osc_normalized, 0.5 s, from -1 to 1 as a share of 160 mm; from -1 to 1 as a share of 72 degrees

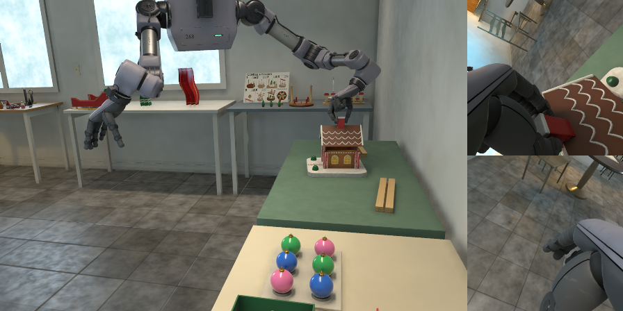R 571 -423 1040, 17 -2 -99, -57 -82 -9, 96, tips 15 -12 123, 26 105 124, 5 106 125, -16 106 122, -40 102 103. L 393 465 1006, 31 -15 -94, 41 91 -2, 20, tips 15 -28 124, 22 -63 126, 5 -63 125, -12 -42 57, -28 -39 51. Base. Camera 1767 -333 1299, -93 24 -26, 26 96 -5

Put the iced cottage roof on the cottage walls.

[0.000, 0.000, 0.000, 0.000, 0.000, 0.000, -1.00, 0.000, 0.000, 0.000, 0.000, 0.000, 0.000, 0.000, 0.000, 0.000, 0.000, 0.000, 0.000, 0.000, 0.000, 0.000, 0.003, -0.001, -0.054, 0.001, 0.003, -0.003, 0.88, 0.000, 0.000, 0.000, 0.000, 0.000, 0.000, 0.000, 0.000, 0.000, 0.000, 0.000, 0.000, 0.000, 0.000, 0.000, 0.000, 0.000, 0.000]
